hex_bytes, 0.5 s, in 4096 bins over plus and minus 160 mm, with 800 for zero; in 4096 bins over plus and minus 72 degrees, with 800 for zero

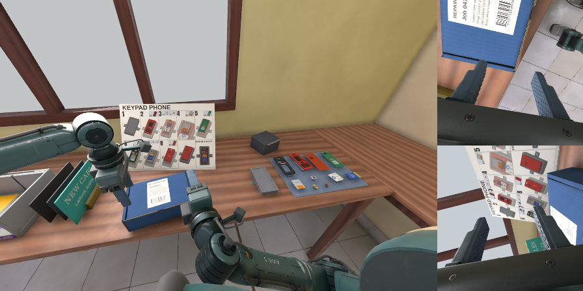R -74 345 298, -34 14 93, 7 99 -12, 60. L -265 371 287, 0 100 1, 35 1 -94, 60. Base. Head -14 35. Camera 540, 0 58 81, 100 0 0

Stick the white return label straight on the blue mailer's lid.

done
